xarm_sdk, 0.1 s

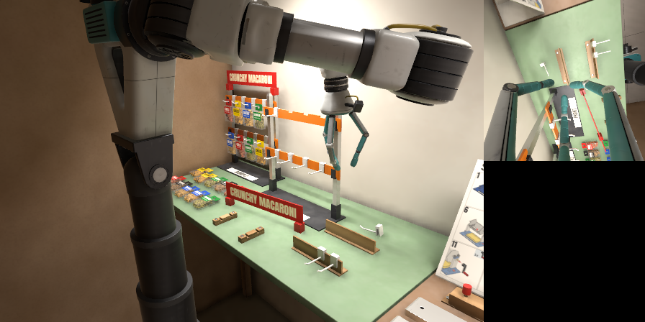R 478 -186 239, 7 -4 -100, -69 72 -8, 34, tips 0 -31 200, 17 10 199, -17 10 200. Base. Camera -286 -738 572, 58 75 -32, 78 -63 -6
arm.set_servo_cartesian([478.1, -186.4, 239.3, -175.3, 1.4, -136.2])
arm.set_gripper_position(166)
arm.move_thumb(0.0, -31.1, 199.5)
arm.move_index(17.0, 10.2, 199.4)
arm.move_middle(-16.8, 9.7, 199.5)
base.move(0.0, 0.0, 0.0)

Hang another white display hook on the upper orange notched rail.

arm.set_servo_cartesian([515.9, -217.8, 182.0, -173.7, 0.3, -152.2])
arm.set_gripper_position(164)
arm.move_thumb(0.0, -31.5, 199.0)
arm.move_index(17.1, 10.2, 199.4)
arm.move_middle(-16.9, 10.1, 199.1)
base.move(0.0, -0.1, 0.0)
